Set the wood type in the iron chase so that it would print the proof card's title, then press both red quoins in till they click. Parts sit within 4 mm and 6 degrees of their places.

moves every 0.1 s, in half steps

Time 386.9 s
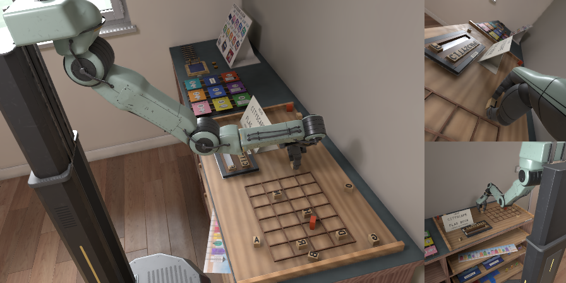C536 R556726516500600500490500600012t519533648i521575650m509553580r486549571e480668488

R462482508500526500500
R462484508500526500500m500501497r500501497
R458486509500530500500
R451488512500536500500
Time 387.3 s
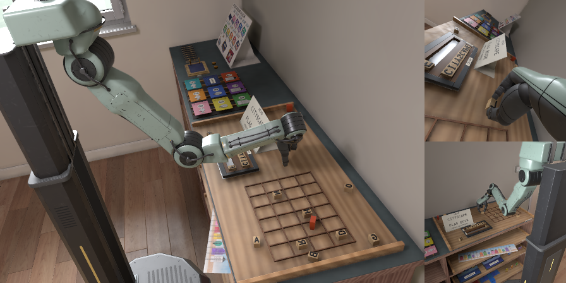C536 R547722518501600500513500599012t519533648i521575650m509554576r486550568e466679488

R445490513502540502500r500502499
R439492514502542502500
R435492516500546500500
R431494515500550500500
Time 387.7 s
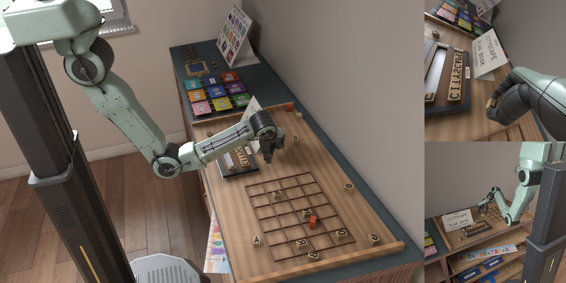C536 R533720521500600500546500589012t519533648i521575650m509554576r486552567e446690490

R422498516500556500500
R416500519500560502500
R416500520500560502500
R418502519500560500500
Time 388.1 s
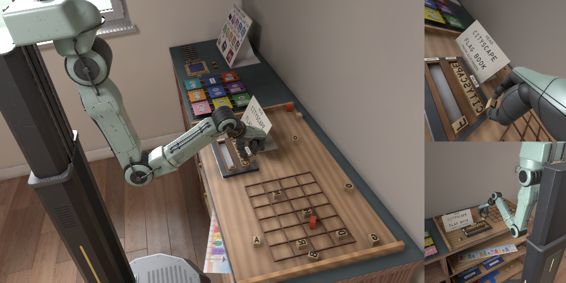C536 R515719525500600500581500559012t519533648i521575650m509554576r486552567e420696491

R422506516500556500500
R429508515500552500500
R439512514500544500500
R451518512500536500500
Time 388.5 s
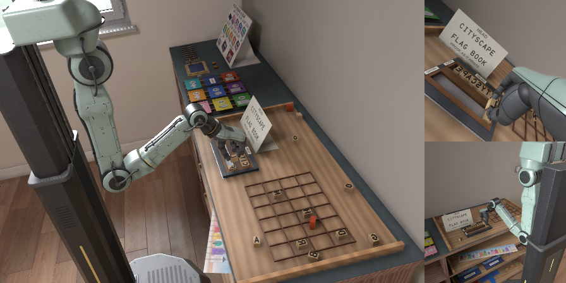C536 R500722528501600500597499526012t519533648i521575650m509554576r486552567e400697486

R470514507502522502500
R489506502502508502500
hold
hold
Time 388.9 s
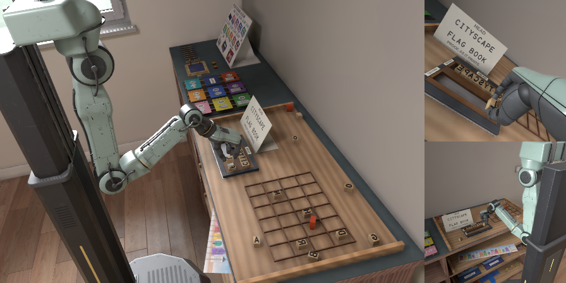C536 R498723528500600500598500519012t519533648i521575650m509554576r486552567e396696484

R502510500500504500500
R502520500500508500500
R500522500
R500518498
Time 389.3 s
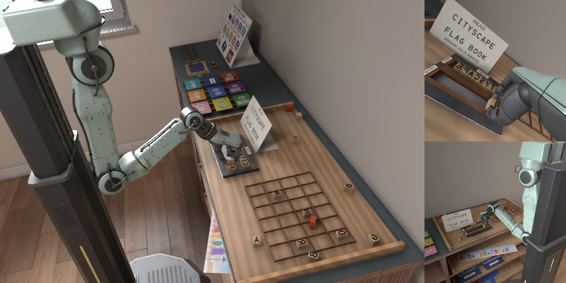C536 R498727528500600500599500515012t519533648i521575650m509554576r486552567e396696483

R501514496
R501508496
R501504496
R501502496t502511498
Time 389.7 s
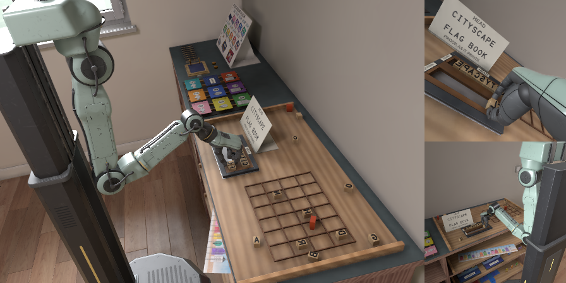C536 R498728528500600500599500516012t519533648i521575650m509554576r486552567e395696483

R501502496
hold
R500500500
hold
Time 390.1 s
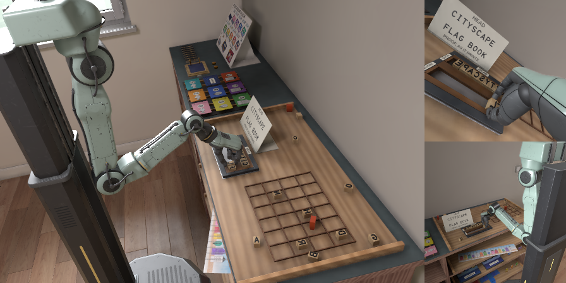C536 R498729527500600500599500516012t520533649i521575650m509554576r486552567e394696483

Rt501509498i501492498
R500502500t500503499i500497499
Rt500499500i500501500
hold
Rt500499500i500501500
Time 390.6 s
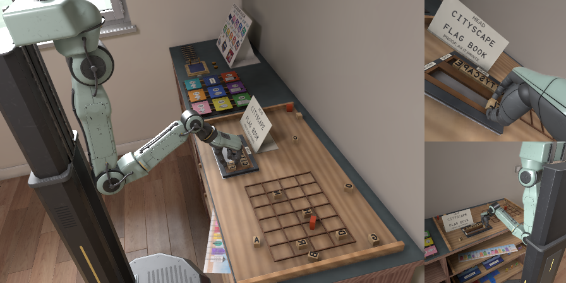C536 R498729527500600500599500516014t520531649i521576650m509554576r486552567e394696483

Ri500502500
Rt500497500i499504500
Rt500494500i498510500m500499504r500498503
R500500500t500489500i498515500m500499508r500497507
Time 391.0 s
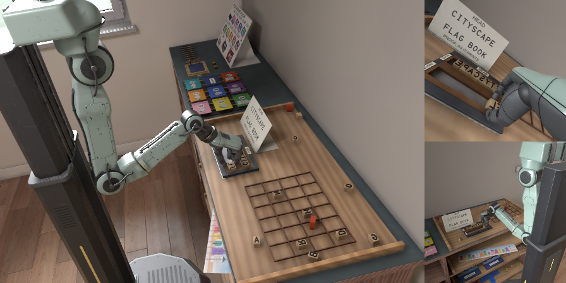C536 R498729527500600500599500516018t519528649i521579650m509553577r486552568e394696483

R500492500t500487500i498518500m500498509r500497508
R500482498t500493500i499514500m499500507r500498508
R505468485496494497500t500499500i499509500m499500505
R508462467494484497500t500503500m500501504r500500504
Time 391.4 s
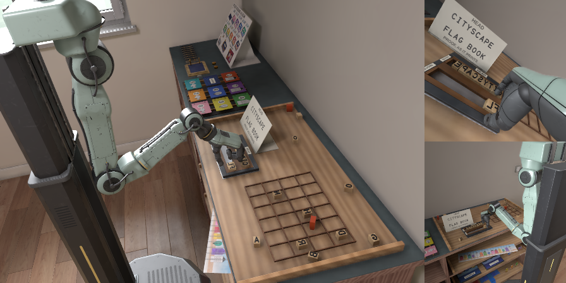C536 R498725526501600499598500517037t519518649i519596650m508552587r486548578e395696483

R511466443490476498500t500503500i500498500
R512472425488468498500t500502500i501495500
R511480419487466496500i501494500
R511486419487466494500
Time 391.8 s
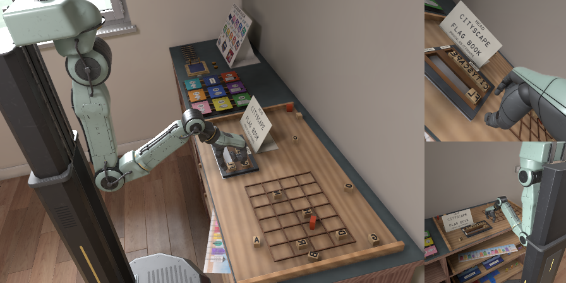C536 R501719510504600492592500539032t519521649i519593650m508553589r486549580e395696487

R511490419487466494500
R511494419487464494500
R511496419487464492500
R510496416487466492500
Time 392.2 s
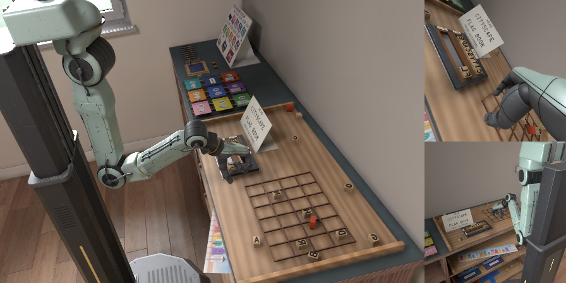C536 R504717492513598486578499563031t519521649i520591650m508553589r486549580e399697491

R508498412487464492500
R511500411487462490500
R512502405489460490500
R513504399490458488500
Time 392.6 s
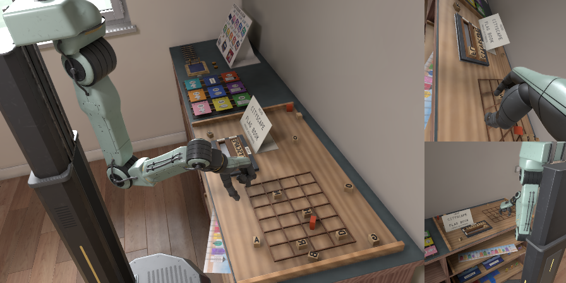C536 R506716472526595484556499583031t519521649i520591650m508553589r486549580e409697489

R514508393490458486500
R512510390490458486500
R512512390492456485500
R514518393494456485500
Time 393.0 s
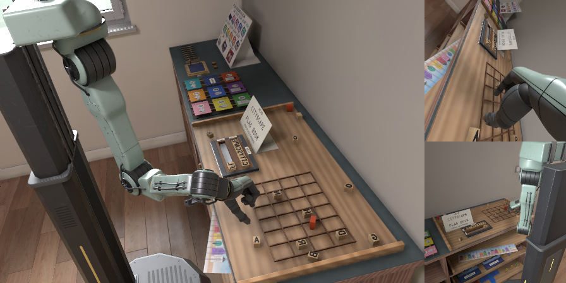C536 R510718448542590490526499597031t519521649i520591650m508553589r486549580e423695477

R511524411496464489500
R508526437495474491500
R504518466497486495500
hold
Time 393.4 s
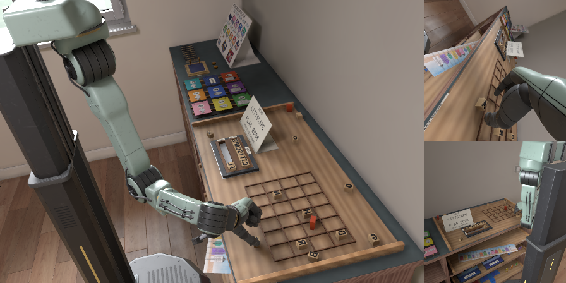C536 R512723433550586499505499600031t519521649i520591650m508553589r486549580e430692465

R500500502
hold
hold
R502510500t500503500i500496500
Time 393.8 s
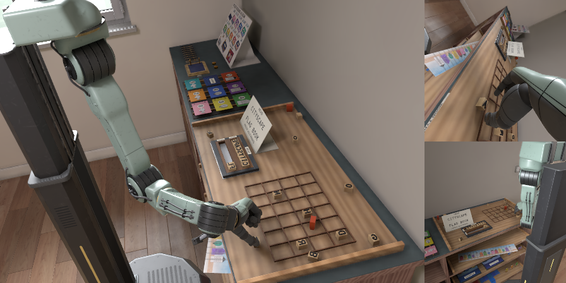C536 R512723433550587498505500600031t519521649i520591650m508553589r486549580e430692465

R502524502500496500500t500504500
R501528504i500496500
R500526502t500504500i500496500
R498522500t500504500i500496500
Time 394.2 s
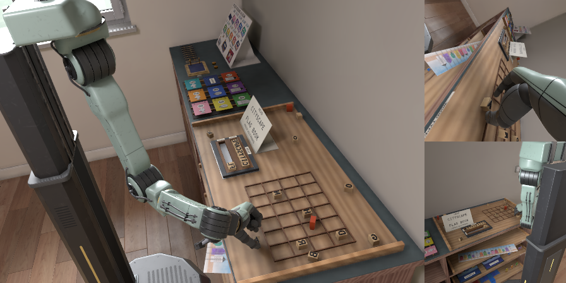C536 R512729434550587499503500600025t519525649i520586650m508553589r486549580e430692466

R500514500t500504500i500496500
R500506500t500504500i500496500
Rt500504500i500496500
Rt500504500i500496500
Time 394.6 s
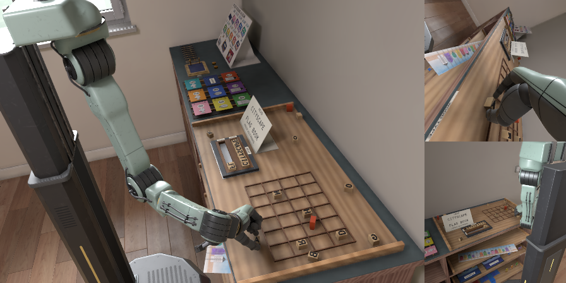C536 R512731434550587499503500600018t520530649i520582650m508553589r486549580e430692466

Rt500504500i500496500
Rt500504500i501496500
Rt500505500i501496500
Rt500501500i500499500
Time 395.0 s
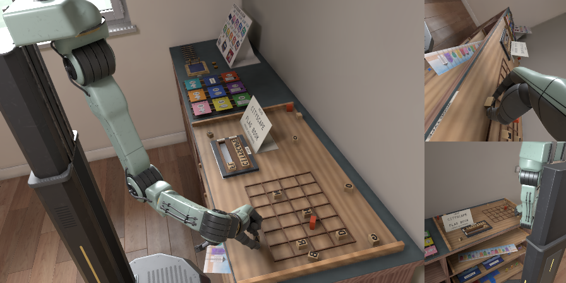C536 R512731434550587499503500600013t520533649i521578650m508553589r486549580e430692466

Rt500504499i500496499m500500499r500500499
Rt501509498i501492498m500499496r500500496
Rt501511497i501489497
Rm500500496r500500496
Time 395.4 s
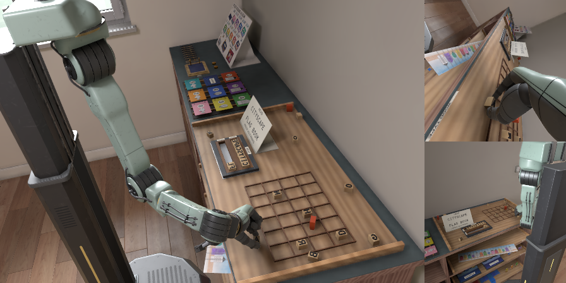C536 R512731434550587499503500600011t520535649i521577650m508552586r486549576e430692466

Rt501512497i502489497m500500496r500500497
Rt501511497m500500496r500500497
Rm500500496r500501497
Rm500500496r500501497
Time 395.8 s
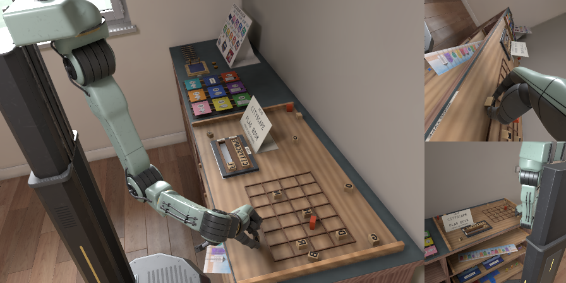C536 R512731434550587499503500600010t520535648i521577650m509552582r486549573e430692466

hold
Rm500500496r500501497
R500500502
R503490509500504500500
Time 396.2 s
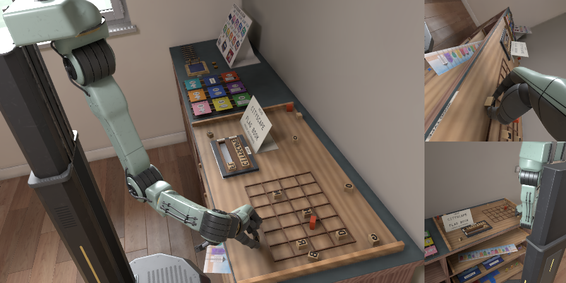C536 R512731434550587499503500600010t520535648i521577650m509552577r486550569e430692466

R507476519500508500500m500502499r500501498
R518468550498518500500
R531466582498530500500
R531472605500538500500
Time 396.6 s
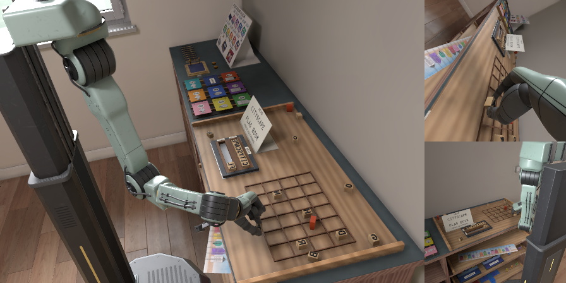C536 R516724444549587491517501598011t520535648i521577650m509554576r486551567e426694474

R524480609500542498500
R517486606500540498500
R510490599502538498500
R505492592503534496500
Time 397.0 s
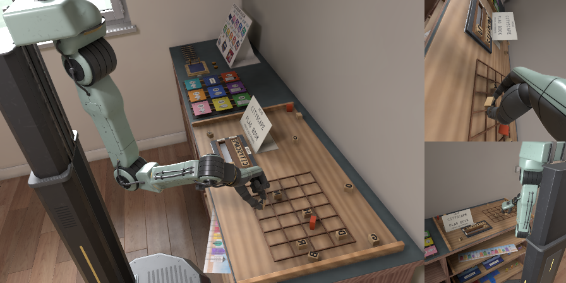C536 R520721467543587476547501588011t520535648i521577650m509554576r486551567e413697487

R498494583501530496500
R495496578500528498500
R492498576500528498500
R490498571500526498500
